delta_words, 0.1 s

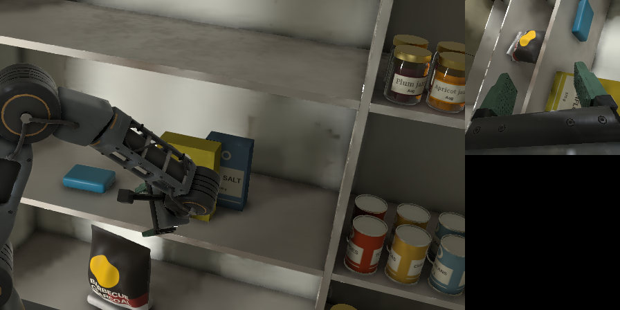R -115 647 953, -54 64 54, -26 -74 62, 81. Camera 760, 4 46 88, 100 -9 0

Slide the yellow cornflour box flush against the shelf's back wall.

R right 9 down 9 away 6 tipaway 2 ccw 4 tipright 8
